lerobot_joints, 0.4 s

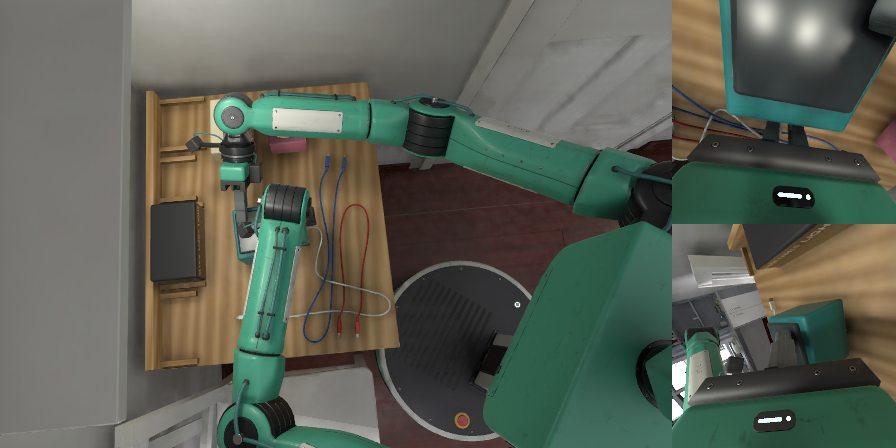R joints 66 5 -50 47 99 -92 7, 691 52 116, -37 71 -60, 28 -53 -80, 0. L joints 71 17 -81 88 72 -93 109, 589 9 42, 0 0 -100, 64 -76 0, 12. Torso joints 561. Base. Camera 415 134 977, 11 -19 -98, -87 -50 0
{"right_j1.pos": 65.7, "right_j2.pos": 4.7, "right_j3.pos": -49.7, "right_j4.pos": 46.9, "right_j5.pos": 99.2, "right_j6.pos": -92.4, "right_j7.pos": 7.4, "right_grip.pos": 0, "left_j1.pos": 71.2, "left_j2.pos": 17.1, "left_j3.pos": -80.6, "left_j4.pos": 88.1, "left_j5.pos": 72.1, "left_j6.pos": -92.8, "left_j7.pos": 109.2, "left_grip.pos": 11, "t1.pos": 561.2, "forward.pos": 0.0, "left.pos": 0.0, "turn_left.pos": 0.0}

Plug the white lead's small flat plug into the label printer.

{"right_j1.pos": 65.3, "right_j2.pos": 4.5, "right_j3.pos": -50.3, "right_j4.pos": 46.2, "right_j5.pos": 98.4, "right_j6.pos": -92.0, "right_j7.pos": 7.1, "right_grip.pos": 0, "left_j1.pos": 71.4, "left_j2.pos": 17.3, "left_j3.pos": -80.6, "left_j4.pos": 87.5, "left_j5.pos": 71.7, "left_j6.pos": -92.7, "left_j7.pos": 108.5, "left_grip.pos": 6, "t1.pos": 560.4, "forward.pos": 0.1, "left.pos": 0.1, "turn_left.pos": 0.0}
